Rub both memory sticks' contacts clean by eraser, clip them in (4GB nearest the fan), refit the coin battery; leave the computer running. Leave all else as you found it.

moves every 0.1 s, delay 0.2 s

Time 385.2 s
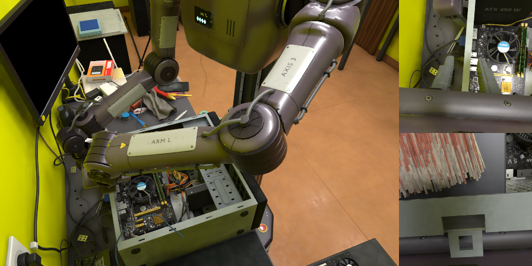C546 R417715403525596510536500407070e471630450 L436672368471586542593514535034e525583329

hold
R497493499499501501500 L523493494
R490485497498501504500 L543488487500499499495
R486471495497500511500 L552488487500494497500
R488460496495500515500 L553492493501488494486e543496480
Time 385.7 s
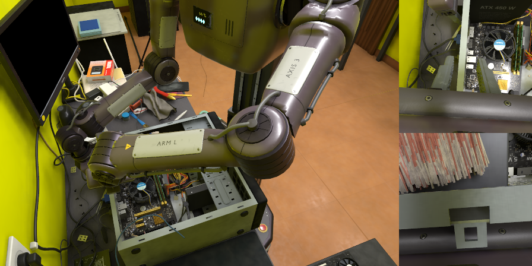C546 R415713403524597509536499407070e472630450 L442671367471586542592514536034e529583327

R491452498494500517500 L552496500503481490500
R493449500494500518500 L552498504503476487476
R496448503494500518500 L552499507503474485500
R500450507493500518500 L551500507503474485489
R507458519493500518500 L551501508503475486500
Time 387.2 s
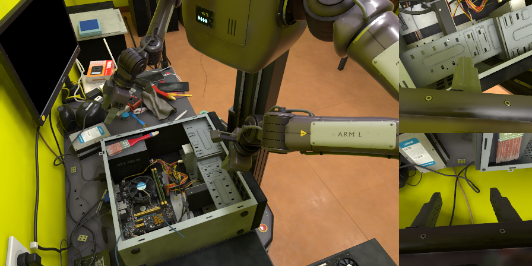C546 R421665430447582479536500407070e474597523 L523670382467592521506481598000e602577325

L545504519500482501500
L541512518499484501500
L535523518499487501500
L522534518499492501500
L508541515
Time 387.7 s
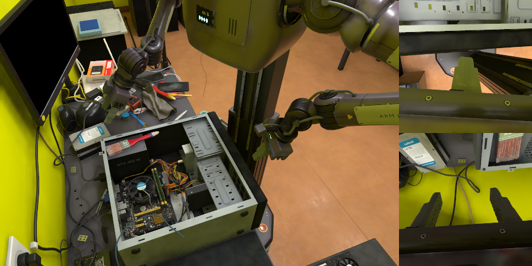C546 R422665430446582480536500407070e474598523 L547674393462592510476480595000e618571335

L501529509
L499510504
R500500501
hold
hold
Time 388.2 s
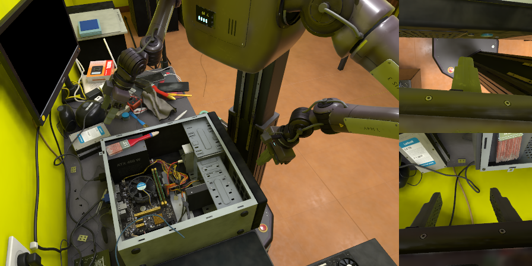C546 R421665430447582480536500407070e474598523 L551688399461592507472481594000e613586337

hold
R500500501 L500500499
R499501501 L499501499
hold
hold
hold
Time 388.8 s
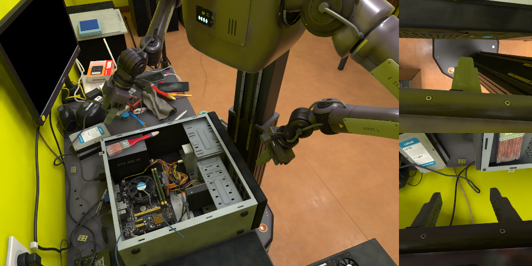C546 R421665430447582480536500407070e474598523 L550688398461592507472481594000e613586337

L489514515
L477527527
L475524523
L479514512
L484506504
L488501498
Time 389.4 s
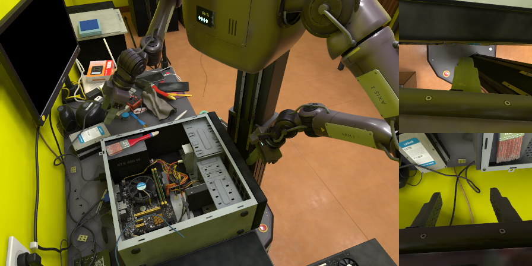C546 R421665430447582480536500407070e475598523 L543696406461592507472481594000e606599341

L494500497
L496499498
R500500500 L502499500
L510498502
L517492496500500500500
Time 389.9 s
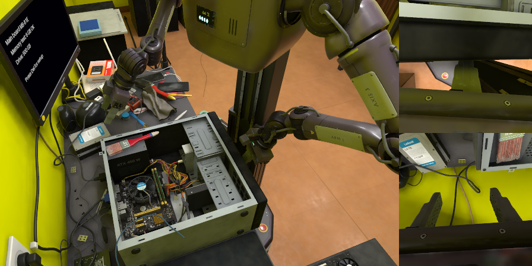C546 R421665430446582480536500407070e475598523 L538698406462592507472481594000e603602341

L522484489
L523478481
L521476478
L513484486
L504495496
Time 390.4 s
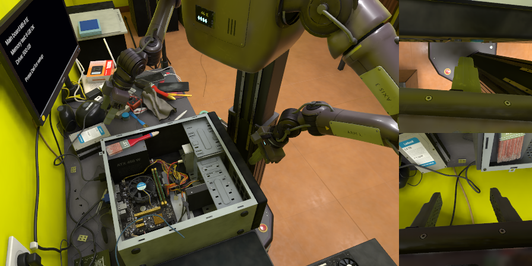C546 R421665430447582480536500407070e474598523 L547692402462592507472481594000e610592339

hold
hold
hold
hold
hold
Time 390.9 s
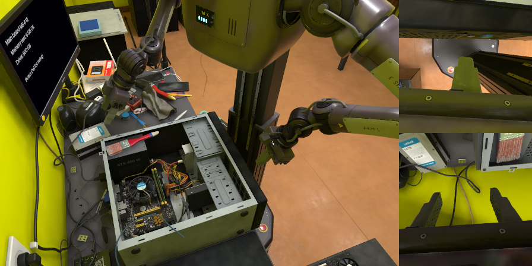C546 R421665430447582480536500407070e474598523 L550688399462592508472481594000e613586338

L502500501
hold
hold
L500500500
hold
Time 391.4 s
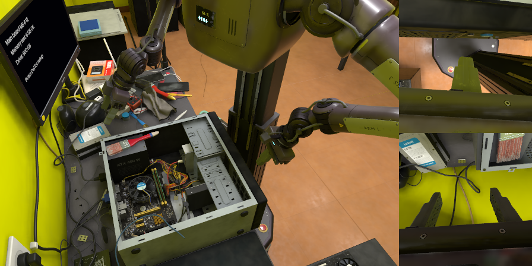C546 R421665430447582480536500407070e474598523 L551688399462592507472481594000e614586338

hold
hold
hold
hold
hold
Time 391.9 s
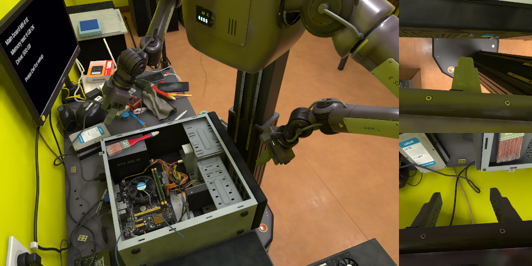C546 R421665430447582480536500407070e474598523 L551688399462592507472481594000e613586338

hold
hold
hold
hold
hold
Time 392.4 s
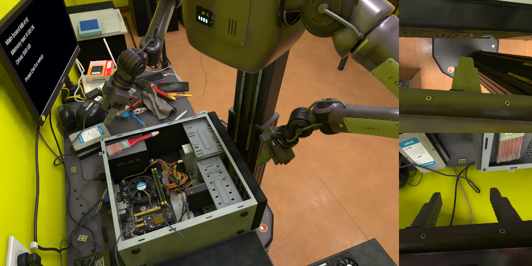C546 R421665430447582480536500407070e474598523 L551688399462592507472481594000e613586338

hold
hold
hold
hold
hold
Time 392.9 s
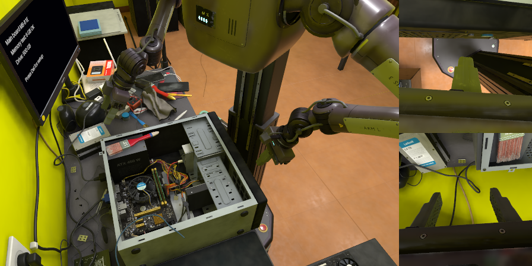C546 R421665430447582480536500407070e474598523 L551688399462592507472481594000e613586338

hold
L501480489495503508523
L501461478490507517540
L498456474489509520540
L494458475489510521540
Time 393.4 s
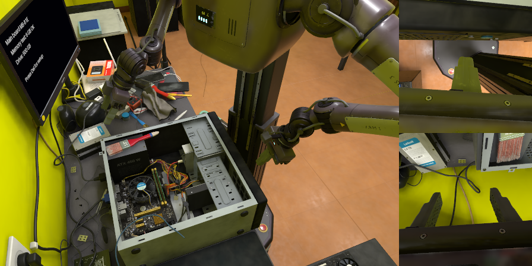C546 R421665430447582480536500407070e474598523 L551685397458590506475482595000e615583338

L488463478491510522540
L484468482494510522534
L481471484495509522500
L480472484494509522513
L480472485494510522500
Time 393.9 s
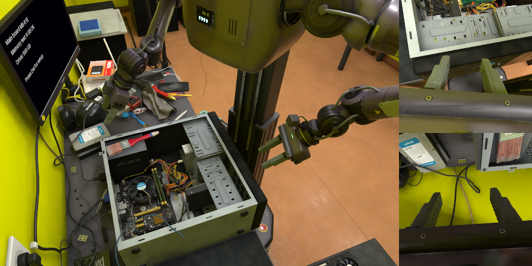C546 R421665430446582480536500407070e474598523 L547664384427568502497494600053e622562338

L481472484495510522507
L481471485495509522500
L481471485495509522508
L482471486495510522500
L484473487495509520500
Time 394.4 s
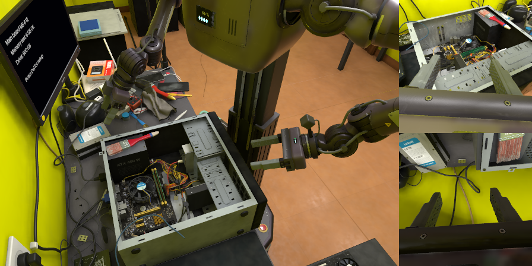C546 R421665430447582480536500407070e474598523 L536648375407534511514508599073e623557339

L490484492497505513500
hold
L500499501
hold
hold
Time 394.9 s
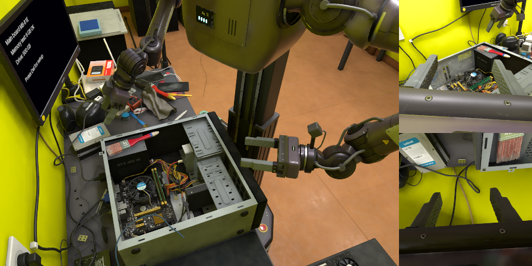C546 R421665430447582480536500407070e474598523 L530638369403509521523520595081e622559338

hold
L499499501
hold
hold
hold
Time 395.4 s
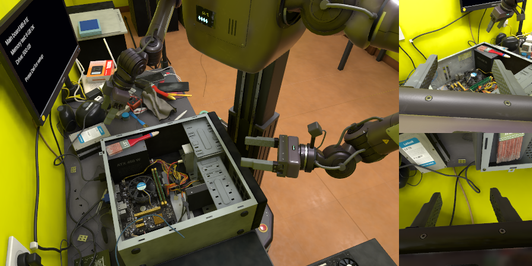C546 R421665430447582480536500407070e474598523 L530638369403509521522520595081e622559338

L500500502
hold
hold
hold
hold
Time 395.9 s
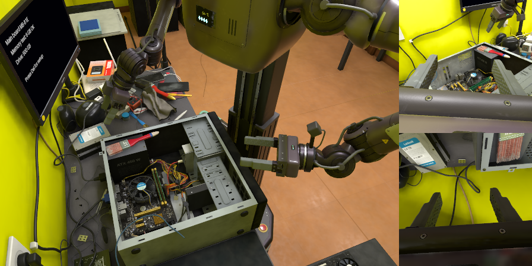C546 R421665430447582480536500407070e474598523 L529638369403509521522520595081e622559338

hold
hold
hold
hold
hold
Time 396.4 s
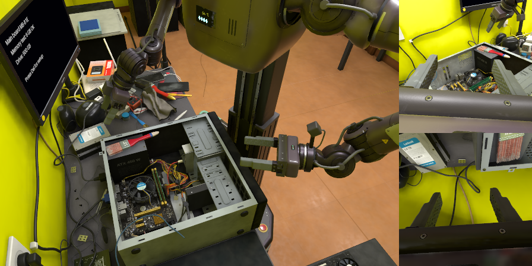C546 R421665430447582480536500407070e474598523 L529638369403509521522520595081e622559338

hold
hold
hold
hold
hold
